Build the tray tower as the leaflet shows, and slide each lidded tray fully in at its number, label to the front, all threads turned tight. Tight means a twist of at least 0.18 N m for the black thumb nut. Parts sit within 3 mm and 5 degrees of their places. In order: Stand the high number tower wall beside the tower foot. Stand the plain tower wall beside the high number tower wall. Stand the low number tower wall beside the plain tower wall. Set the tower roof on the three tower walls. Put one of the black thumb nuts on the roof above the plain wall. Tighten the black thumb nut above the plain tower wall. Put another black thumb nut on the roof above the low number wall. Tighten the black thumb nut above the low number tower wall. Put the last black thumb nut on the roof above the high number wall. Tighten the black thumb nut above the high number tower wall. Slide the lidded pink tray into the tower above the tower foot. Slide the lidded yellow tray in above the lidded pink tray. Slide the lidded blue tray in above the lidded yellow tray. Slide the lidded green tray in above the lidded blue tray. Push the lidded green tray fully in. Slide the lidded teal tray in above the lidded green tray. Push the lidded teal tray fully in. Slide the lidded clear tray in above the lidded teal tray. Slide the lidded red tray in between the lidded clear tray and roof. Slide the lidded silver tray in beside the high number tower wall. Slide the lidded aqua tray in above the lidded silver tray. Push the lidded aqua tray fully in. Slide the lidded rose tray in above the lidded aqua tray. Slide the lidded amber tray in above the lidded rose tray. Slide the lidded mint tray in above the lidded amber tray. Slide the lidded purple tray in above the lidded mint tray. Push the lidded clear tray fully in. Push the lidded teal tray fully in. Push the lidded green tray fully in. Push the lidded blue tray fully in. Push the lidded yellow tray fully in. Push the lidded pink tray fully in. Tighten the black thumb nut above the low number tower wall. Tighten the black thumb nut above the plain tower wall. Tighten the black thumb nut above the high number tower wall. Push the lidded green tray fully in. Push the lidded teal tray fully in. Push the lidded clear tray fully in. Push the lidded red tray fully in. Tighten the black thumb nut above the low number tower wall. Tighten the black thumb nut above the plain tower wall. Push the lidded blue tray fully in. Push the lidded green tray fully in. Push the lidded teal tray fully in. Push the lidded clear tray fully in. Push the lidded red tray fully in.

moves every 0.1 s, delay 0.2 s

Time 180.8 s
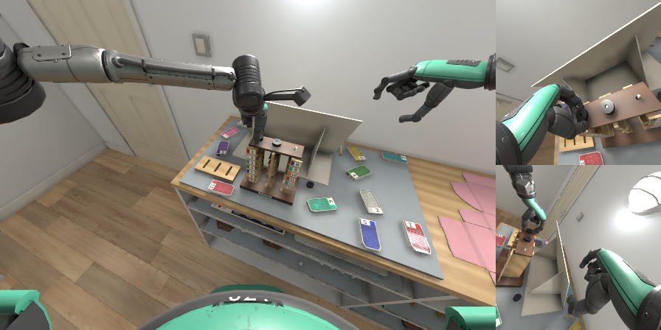C548 R582552343478594526439466572041t515509617i515586618m506544575r490540566l478539559e627533234 L506578353500600500492500400022t514472625i523433626m506438626r490460566l479461559e422515299 E500545

L500500499499537501500t502488497i499507498m500503498l501499497
L499500499499550500500t502493498i499505499m500501499r500500497e469509492
L498500500499549499500i499506499r500500497l500500498
L500499500500546499500t501491498i499507499m500502500r500500497l500500498
L501499500500544500500t500490497i499508498m500503499r500500497l500500498
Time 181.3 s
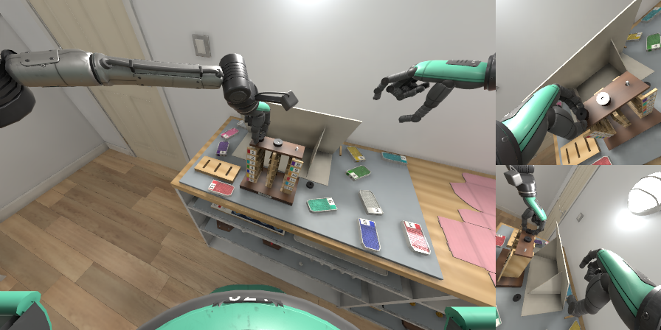C548 R582552343478594526439466572041t515509617i515586618m506544575r490540566l478539559e627533234 L506579352499600500443499418020t516471624i524434626m506438624r490460562l479460556e416518298 E500545

L501499500500543500500r500500497l501499498
L501499500500545500500m500502499l500499498e508539507
L500499500500549500500t501489497r500499498l500499498e520540510
L499500500499552500500
L500500501500555500500
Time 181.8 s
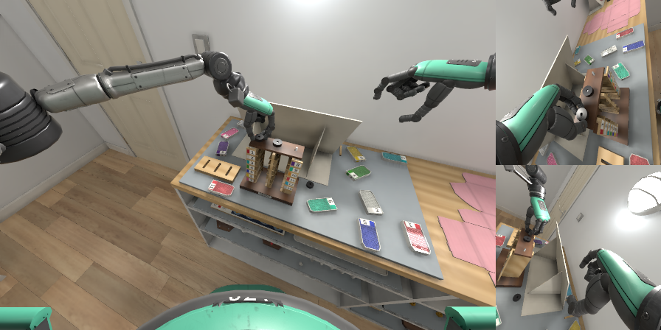C548 R582552343478594526439466572041t515509617i515586618m506544575r490540566l478539559e627533234 L506579353499600500402499478019t515471624i524434626m506439625r490460558l479459553e415531299 E500545

L500499500500556500500r500499499l500499498
L500499499500549500500e560492508
L500499500501542501500
L499500500501536502500t501493498i499506498m500500501r499499499e561484496
L499499499500522501500t501492498i499507498
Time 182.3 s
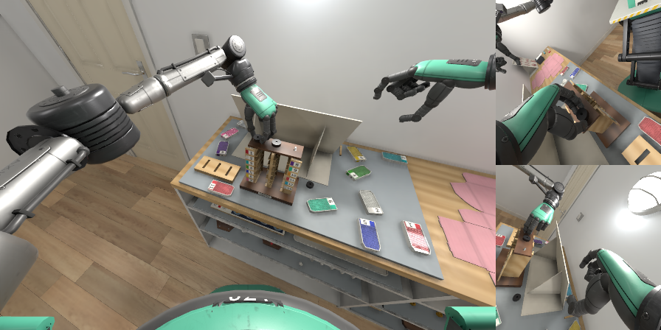C548 R582552343478594526439466572041t515509617i515586618m506544575r490540566l478539559e627533234 L506579352501600500425501566019t515471624i524434626m506439625r490458557l478458551e439537305 E500545

Lt501491498m500501500
L498499501501501501500t500493498i499506498m500501499
Lr500499500l500500501
hold
Lt500494499i500505499
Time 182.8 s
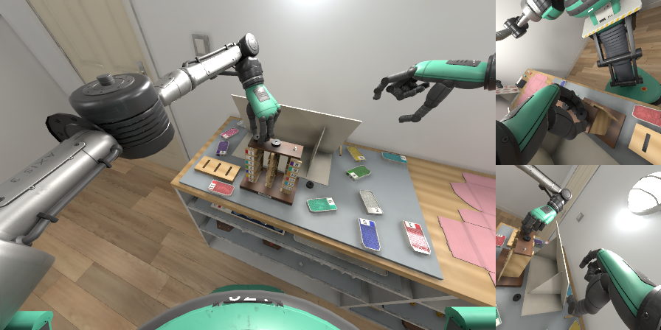C548 R582552343478594526439466572041t515509617i515586618m506544575r490540566l478539559e627533234 L506579352500600500446500584020t515471624i523434625m506439625r490458556l478458550e456533304 E500545

Lt500498500i500502500m500500501
Lt500501500i500499500m500499500r500501500l500500499
Lm500499500
L499499500t500502500i500498500m500498500
Lt500502500i500498500m500497500
Lt500504500i500496500m500495500
Lm500495500
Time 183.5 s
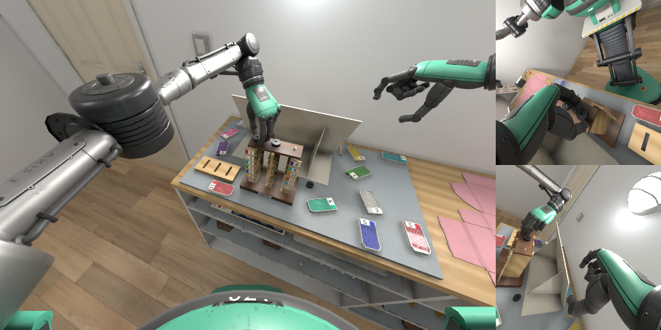C548 R582552343478594526439466572041t515509617i515586618m506544575r490540566l478539559e627533234 L506579353500600500446500584023t515472624i524432625m506437625r490458556l477458550e456533304 E500545

hold
Li500501500l501500501
L500500500500499500500m500497500r500500503l501502503
L500500500500488500500t500501500m500498500r500501504l501502506
L500500500500473500500r500502507l500501504
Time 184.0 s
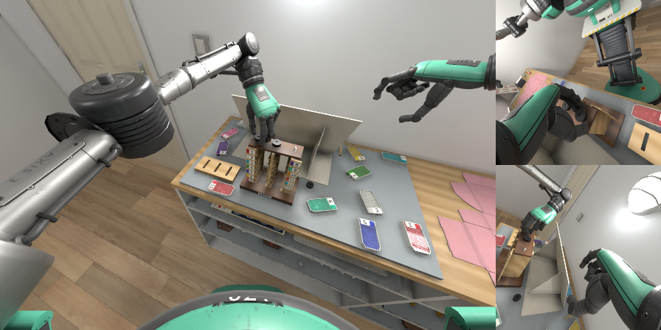C548 R582552343478594526439466572041t515509617i515586618m506544575r490540566l478539559e627533234 L506579353500600500446499584031t515476624i524428625m506431625r490458556l478458551e456533304 E500545

L499499499500464499500l501502503e440503502
L498500499500456499500r500501505l501501503
L499500499500448499500r500500502l501501503e437497491
L500499499501445499500r500500502
L501499498501447499500l500500502e457480486
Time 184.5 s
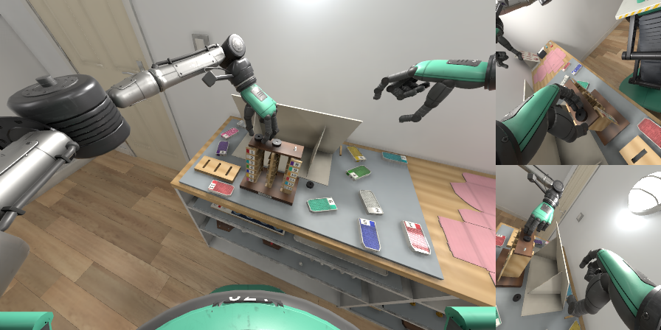C548 R582552343478594526439466572041t515509617i515586618m506544575r490540566l478539559e627533234 L506579353499600500412499548032t515477624i524429625m506429625r490460564l479461557e434534304 E500545

L501500498500450498500e471470487
L501500499500454498500
L500500499500458499500i500501500m500501500
L500499500500459500500t500496500i500505500m500505500
L500500500500458500500i500505500e510480499
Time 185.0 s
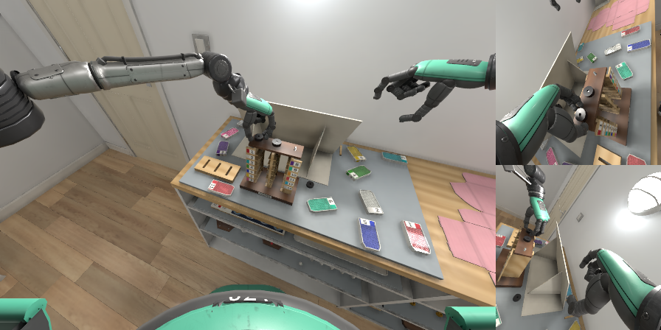C548 R582552343478594526439466572041t515509617i515586618m506544575r490540566l478539559e627533234 L506579353499600500410499456032t515477624i524430625m506429625r490460566l478461560e414522298 E500545

L501500500501456500500i500505500m500505500e514497505
L501499500501450500500t500497500i500506500m500505500
L500499501501447499500t500497501i500501500m500505500
L500499500501464500500t500500501i500499500m500501500
L500500500500488501500t501497499i500502499m500502499l500500499
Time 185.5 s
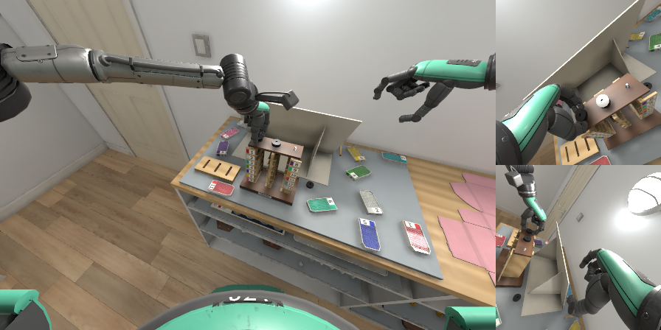C548 R582552343478594526439466572041t515509617i515586618m506544575r490540566l478539559e627533234 L506579352500600500470500405023t515473624i524435626m506435626r490460566l478461560e420515299 E500545

L500500500499518501500t501492497i499506498m500503498r500500498l501499498
L499500499499543500500t501494498i499505499m500502499r500500497l501499497
L498500499499551500500t500494498m500502499r500500497
L499500499500548500500t500493498i499504499m500503499r500500497l501500498e476515494
L500500500500545499500t500491498i499506499r500500497l500500498
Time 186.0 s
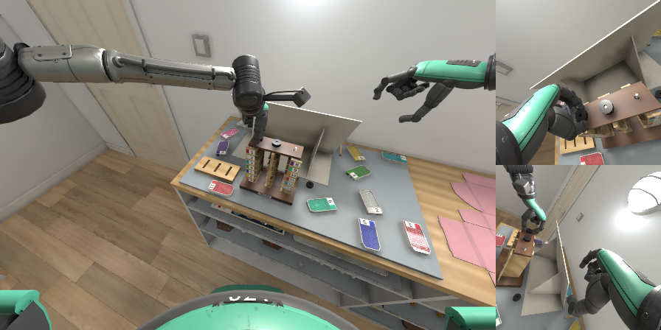C548 R582552343478594526439466572041t515509617i515586618m506544575r490540566l478539559e627533234 L506579353499600500471500404020t515472624i524436625m506437625r490460564l479460558e420516299 E500545

L501500500500544499500t500491498m500504499l500500498
L501499501500544500500r500500497l500500498
L500499501499546500500l500499498e512541508
L499499500499550500500r500499497l500499498
L499500500499553500500
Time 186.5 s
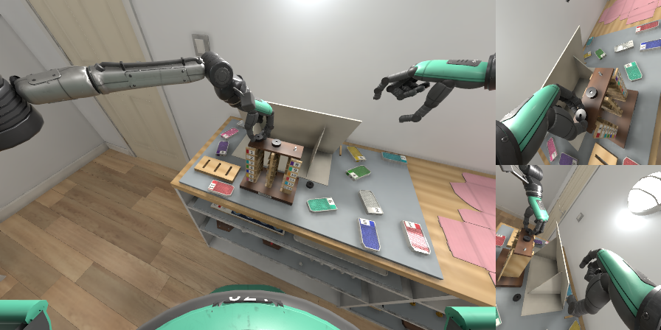C548 R582552343478594526439466572041t515509617i515586618m506544575r490540566l478539559e627533234 L506579353499600501409499458020t516472624i524436626m506438625r490460560l479460555e413527298 E500545

L500499500500556500500t499491497i499506498r500499498l500499498
L501500500500554500500e559497510
L500500500500547500500
L500499500500540501500r500499499
L499499500501532501500t499494499i500503499m500502499e555486497
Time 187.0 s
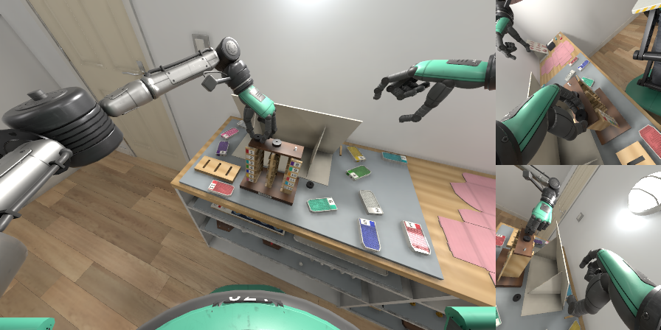C548 R582552343478594526439466572041t515509617i515586618m506544575r490540566l478539559e627533234 L506579352500600500414500551019t516472624i523437626m506438625r490459557l478459552e435537304 E500545

L499498500501518501500t500499500i500501500m500501500r500500501
Lt500501500i500499500m500499500r500501501
Lt500501500i500498500m500498500
Lt500502500i500498500m500497500
Lt500503500i500497500m500497500
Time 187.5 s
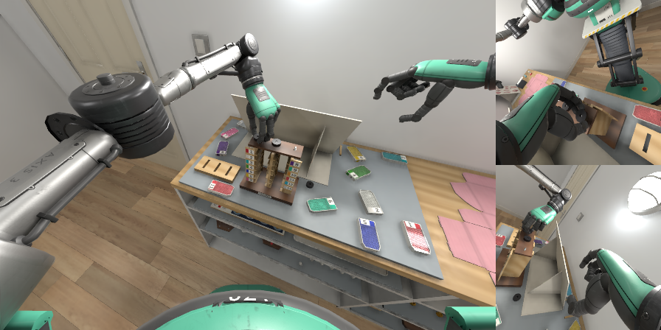C548 R582552343478594526439466572041t515509617i515586618m506544575r490540566l478539559e626533234 L506579352501600500446501584021t515473624i524436626m506437626r490459557l478459551e456533304 E500545

Lt500504500i500494500m500493500r500500502l500501502
Lt500502500i500495500l500501503
Lm500496500r500500505
Ll501501505
L500500500500494500500
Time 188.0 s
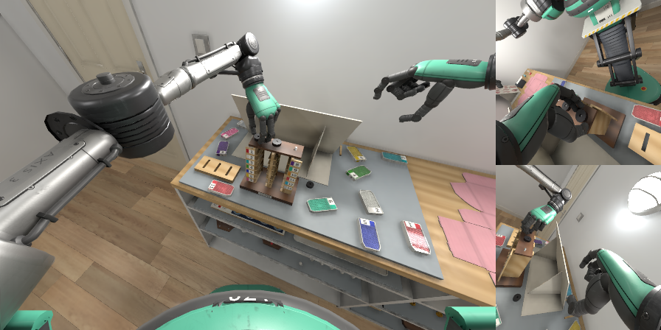C548 R582552343478594526439466572041t515509617i515586618m506544575r490540566l478539559e627533234 L506578353500600500446500584032t515477624i524430626m506430626r490459559l478459553e456533304 E500545

L500500500500480500500r500500502l501501504
L499500500500468500500r500500502l500500502
L498499499500461499500e439501499
L499499499501452499500r500500502l500500501
L500499499501446499500
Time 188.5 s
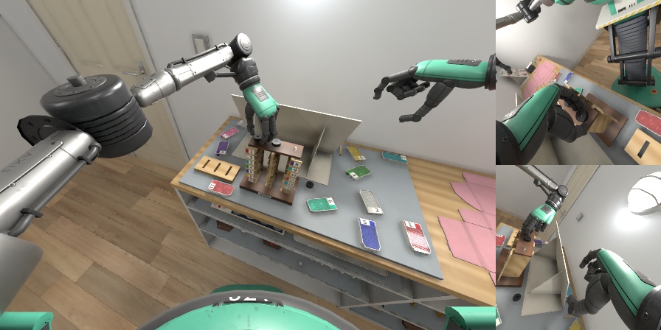C548 R582552343478594526439466572041t515509617i515586618m506544575r490540566l478539559e627533234 L506579353499600500426499567033t515477624i524429626m506429626r490460564l479461558e443534305 E500545

L501500498500446499500e449487485
L501499499500448499500e464473486
L500500499501452499500
L500500499501457499500
L500499500500459499500t500498501i500505500m500504500e500467493
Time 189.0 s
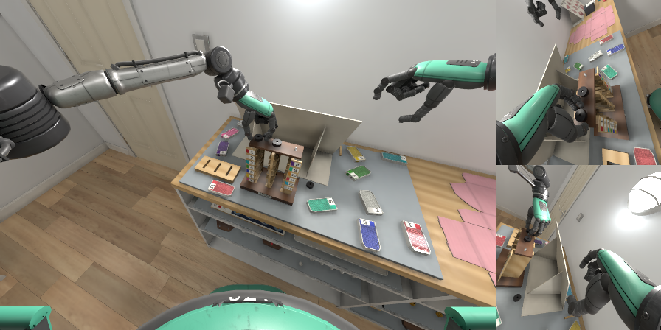C548 R582552343478594526439466572041t515509617i515586618m506544575r490540566l478539559e627533234 L506579353499600500404499472033t515477624i524429626m506429626r490460566l479461559e415524298 E500545

L500499500500458499500t500496501i500506500m500506500
L501499499500458499500i500506500e510488501
L501500500500456500500t500494500i500506500m500506500e514505507
L501500501500449500500t500494500i500507500m500506500
L500500501501452500500t500494500i500504500m500500499
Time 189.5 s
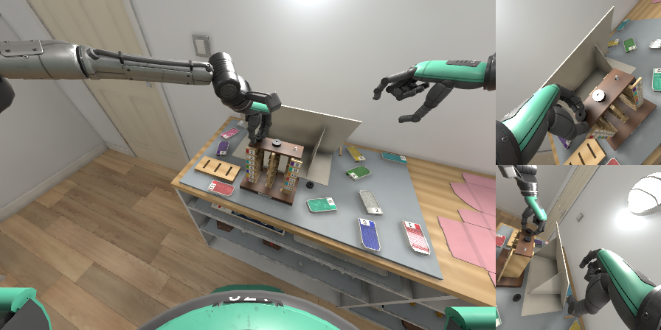C548 R582552343478594526439466572041t515509617i515586618m506544575r490540566l478539559e627533234 L506579352500600500444500417025t515474625i524434626m506434626r490460566l479461559e416514297 E500545

L500500500501472500500t501495498i499502499m500502498
L500500499500500501500t502491497i499503498m500505497r500500498l500500498
L499501499499530501500t503488496i499506498m500508498r500500497
L498500500499547500500i499506498l501500497e468509492
L498499500499550500500t500488497r500500497
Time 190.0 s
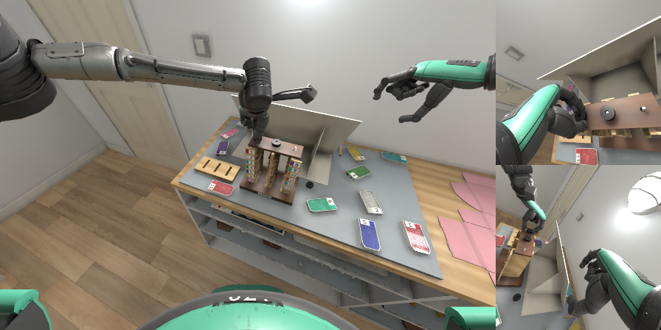C548 R582553343478594526439466572041t515509617i515586618m506544575r490540566l478539559e626533234 L506579353500600501497501400020t515471625i524437626m506435625r491460565l479461559e425515300 E500545

L499500500500547500500r499500497l501499498
L501500500500545499500t498488497m500505498l500500498
L500500500500544499500r500500497l500500498
L500500500499544499500e505520505
L499499501499546500500r500499497l500499498
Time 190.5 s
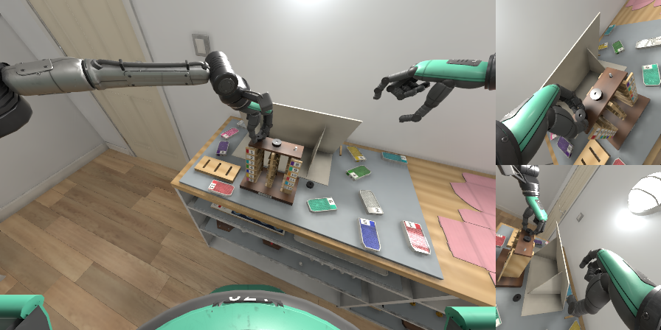C548 R582552343478594526439466572041t515509617i515586618m506544575r490540566l478539559e627533234 L506579352499600500423499437018t517471625i524438625m506437625r490460561l479460555e413522298 E500545

L500499501500549500500
L500499500500553500500
L500499500500556500500t498488496r500499499l500499498e555509514
L501499500500552500500
L501499500500544500500
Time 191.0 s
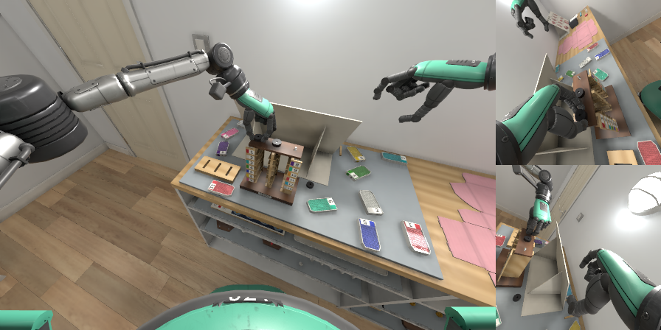C548 R582552343478594526439466572041t515509617i515586618m506544575r490540566l478539559e627533234 L506579353499600500402499519019t517471625i524438625m507436625r490459557l478459553e424534302 E500545

L500499500500539501500r499499499
L499499500500528501500
L500499499501513501500
hold
hold
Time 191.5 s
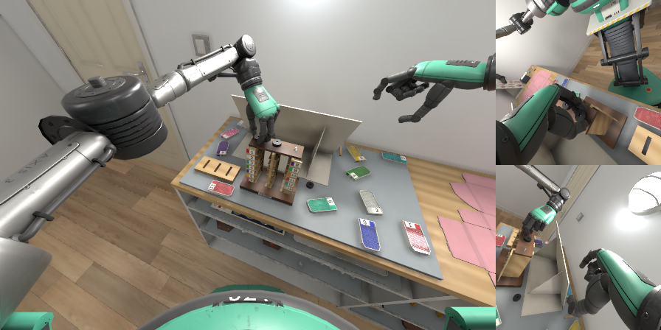C548 R582553343478594526439466572041t515509617i515586618m506544575r490540566l478539559e627533234 L506579353501600499445501583019t516470624i524438625m507436625r490458556l478459551e456534304 E500545

L499499500500500501500
hold
Lt499490497
Lt500495499i500502499m500502499
L499498500t500501500i500499500m500499500
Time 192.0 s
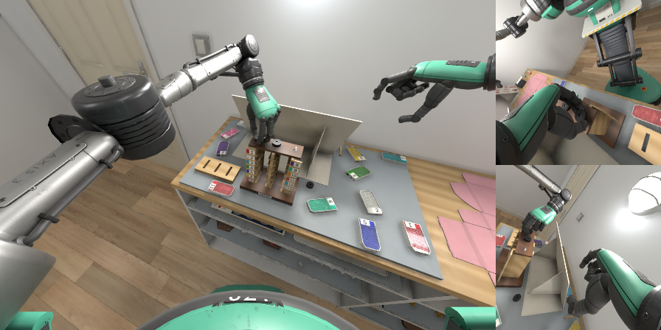C548 R582552343478594526439466572041t515509617i515586618m506544575r490540566l478539559e627533234 L506579352500600500446500584019t515470624i524438625m507436625r489458556l478459551e457533304 E500545

hold
Lt500502500i500498500m500498500
Lt500502500i500498500m500498500
Lt500504500i500496500m500496500
Lt500504500i500494500m500495500r500500503l500500503
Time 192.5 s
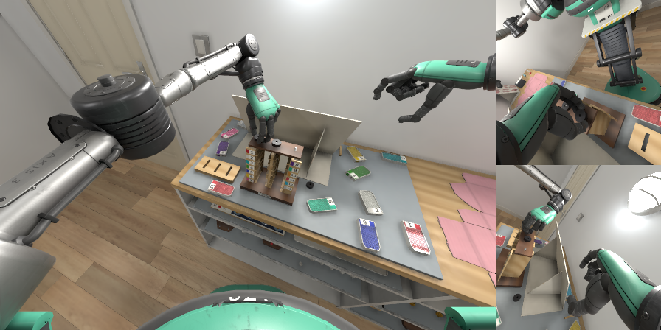C548 R582552343478594526439466572041t515509617i515586618m506544575r490540566l478539559e627533234 L506579353500600500446500584023t516473624i524436625m507434626r489458556l478459551e457533304 E500545

Lr500501504l500501503
Lm500498500r500502507l501502506
Lr500500504
L500500500500489500500r500500504l500500503
L500500500500474500500l500500502e452502505
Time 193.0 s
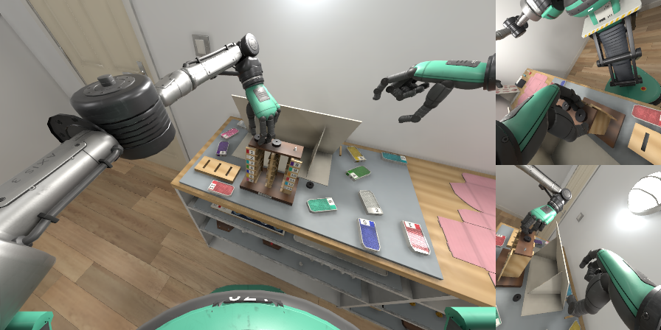C548 R582553343478594526439466572041t515509617i515586618m506544575r490540566l478539559e627533234 L506579353500600500446500584033t515477624i524429625m507429626r490459562l478460557e457533304 E500545

L498500500500465499500r500500502
L498500499500457499500
L499499499501448499500r500501501l501500501e436497492
L500499498501445499500
L501499498500447499500r500501501e456481486
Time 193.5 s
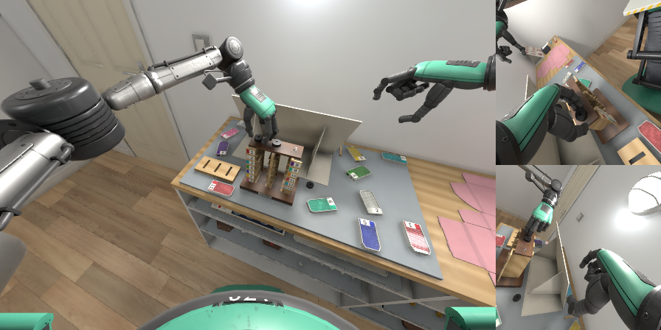C548 R582552343478594526439466572041t515509617i515586618m506544575r490540566l478539559e627533234 L506579353499600500409499540033t515477624i524429625m507429626r490459565l478461559e435535304 E500545

L501499499500450499500e471469487
L500500499501454499500
L500500499501457499500
L500500499500458499500t500495500i499505500m500506500
L501500499500459499500
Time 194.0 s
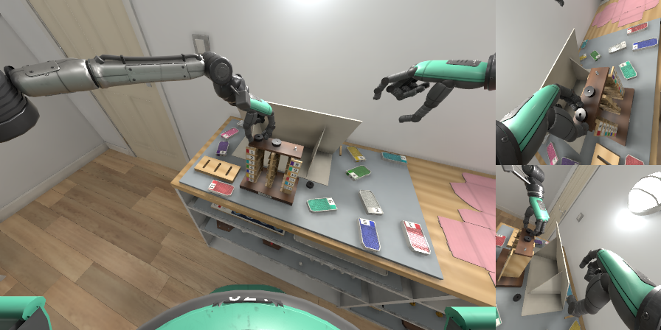C548 R582552343478594526439466572041t515509617i515586618m506544575r490540566l478539559e627533234 L506579353499600500413499451033t515477624i524429625m507429626r490460566l479460559e414522298 E500545

L501499500500459499500i500505500m500506500e513495504
L500499501500453500500t499496500i500506500m500506500e519506509
L500500501500447500500t499496500i500506500m500506500
L500499500501460500500t500499499i500501499m500502499
L500500500501482500500t502494498i499501499m499502498r500500499
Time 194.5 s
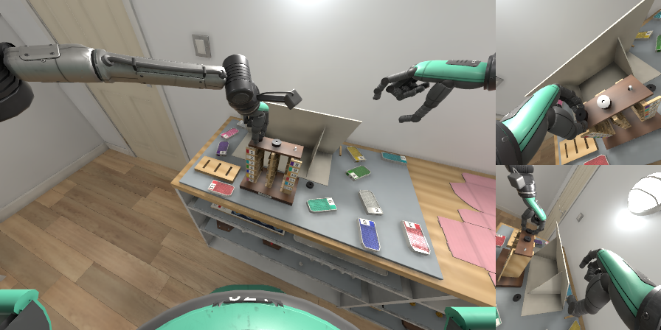C548 R582552343478594526439466572041t515509617i515586618m506544575r490540566l478539559e627533234 L506579353500600500475500403022t515472625i524436626m507436626r490460566l479460559e419515298 E500545

L500501500500512501500t503489497i499503498m499504497r500500497l500500497e493500498
L499500499499539501500t503487497i499504499m499505498
L498500499499550500500t501489497m500505498r500500497l501500497
L499500500500549499500i499505498r500500497l501499498e475514494
L500499500500546499500i499506498l501499498
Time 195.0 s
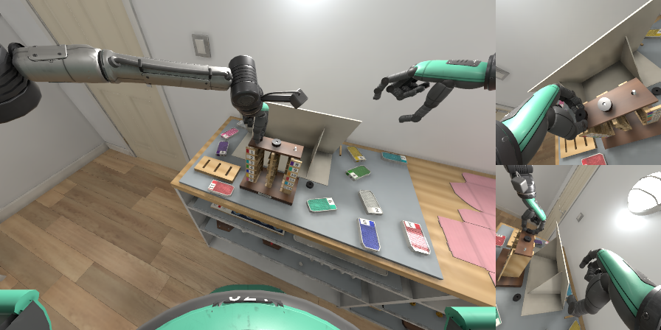C548 R582552343478594526439466572041t515509617i515586618m506544575r490540566l478539559e627533234 L506579352499600500465500406020t517471624i524436625m506436625r490460563l478460557e421515299 E500545

L501499500500544500500t499491498r500500497l500500498
L501499500499544500500l500500498e500524504
L500499500499545500500r500499497l500500498
L500499500500547499500e519522510
L500500501500550499500t499490497i500505499r500499498l500499498
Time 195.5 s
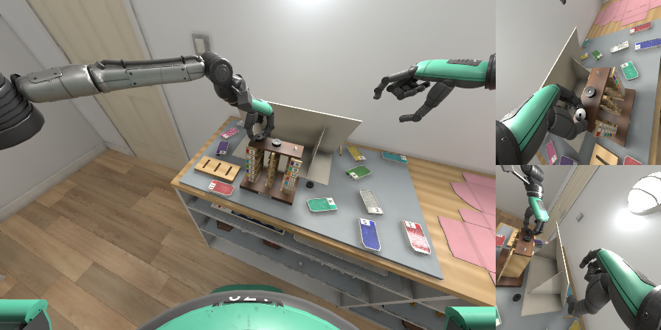C548 R582552343478594526439466572041t515509617i515586618m506544575r490540566l478539559e627533234 L506579352499600500407499463020t516471624i523436625m506437625r490460559l478460554e413525298 E500545

L500499501500554500500
L500499500500556500500
L501499500500550500500t498490498i499506499r500499499l500499499e561499507
L500499500500542501500
L499499500501535501500t499493498i499504499m500504499
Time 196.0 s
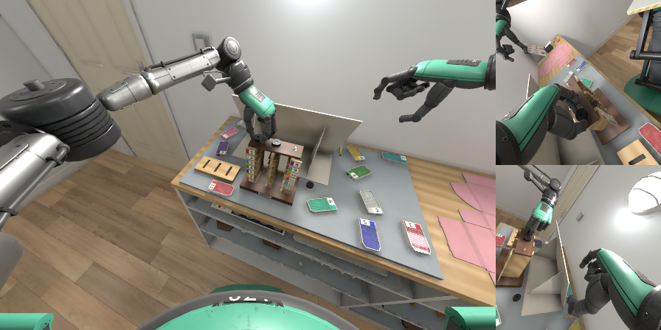C548 R582552343478594526439466572041t515509617i515586618m506544575r490540566l478539559e627533234 L506579352501600500416500555020t516471624i524436625m506436625r490459557l478459551e433535304 E500545

L499498499501522501500t500497499i500501499m500501499
Lt501500500i500499500m500499500r500501501l500501501
Lt501501500i500498500
L499499500500500501500t501502500i500498500m500498500
Lt500502500i500497500m500498500
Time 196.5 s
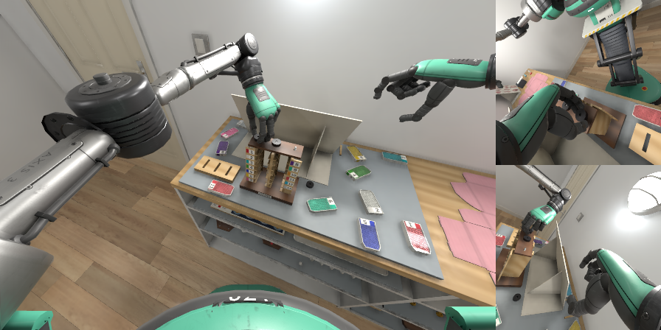C548 R582552343478594526439466572041t515509617i515586618m506544575r490540566l478539559e627533234 L506579352500600500446500584022t516472624i524435625m506435625r490459557l478458551e455533304 E500545

Lt500504500i500496500m500496500
Lm500496500r500500502l501501502
Lt499503500i500498500r500500504l501501504
Li500499500m500498500l501501503
L499500501500498500500r500500506
